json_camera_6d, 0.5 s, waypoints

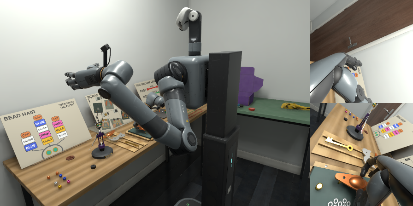R -96 171 1327, 2 95 30, -90 15 -40, 18, tips 17 23 108, 26 70 109, 6 45 64, -14 43 56. L -287 -126 766, -40 -33 86, 87 -44 23, 96, tips 17 13 122, 29 -106 123, 6 -107 125, -18 -107 121. Base. Camera 1378, -4 -96 -28
{"right": {"position": [-0.096, 0.171, 1.327], "rotation": [0.427, 0.266, -0.864, -0.904, 0.146, -0.401], "gripper": 0.018, "thumb": [0.017, 0.023, 0.108], "index": [0.026, 0.070, 0.109], "middle": [0.006, 0.045, 0.064], "ring": [-0.014, 0.043, 0.056]}, "left": {"position": [-0.287, -0.126, 0.766], "rotation": [-0.306, -0.833, -0.461, 0.866, -0.444, 0.230], "gripper": 0.096, "thumb": [0.017, 0.013, 0.122], "index": [0.029, -0.106, 0.123], "middle": [0.006, -0.107, 0.125], "ring": [-0.018, -0.107, 0.121]}, "base": [0.000, 0.000, 0.000]}

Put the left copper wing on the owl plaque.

{"right": {"position": [-0.096, 0.181, 1.330], "rotation": [0.426, 0.266, -0.865, -0.904, 0.146, -0.401], "gripper": 0.002, "thumb": [0.019, 0.034, 0.104], "index": [0.025, 0.060, 0.105], "middle": [0.006, 0.045, 0.064], "ring": [-0.013, 0.043, 0.057]}, "left": {"position": [-0.286, -0.127, 0.765], "rotation": [-0.305, -0.833, -0.461, 0.866, -0.444, 0.230], "gripper": 0.096, "thumb": [0.017, 0.013, 0.122], "index": [0.029, -0.106, 0.124], "middle": [0.006, -0.107, 0.125], "ring": [-0.018, -0.107, 0.121]}, "base": [0.000, 0.000, 0.000]}
